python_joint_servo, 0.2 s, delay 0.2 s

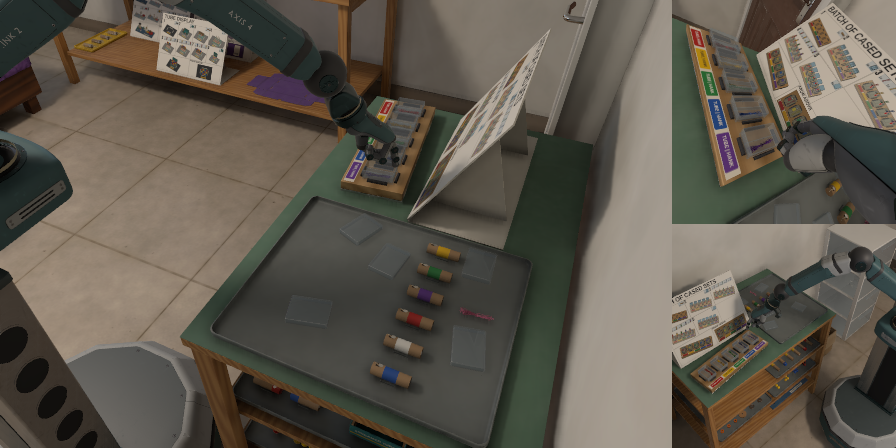R joints 53 48 83 18 0, 471 -513 83, -7 9 -99, 60 -79 -12, 0, tips 32 78 94, 29 110 122, 5 40 64. Torso joints 627. Base. Camera -307 -801 694, 67 31 -68, 42 -91 0
arm.servo_j([0.919, 0.840, 1.453, 0.321, 0.004])
arm.gripper.move(0.000)
arm.move_thumb(0.032, 0.078, 0.094)
arm.move_index(0.029, 0.110, 0.122)
arm.move_middle(0.005, 0.040, 0.064)
torso.move(0.627)
base.move(0.000, 0.000, 0.000)

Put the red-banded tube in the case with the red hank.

arm.servo_j([0.937, 0.833, 1.486, 0.296, 0.002])
arm.move_thumb(0.033, 0.078, 0.094)
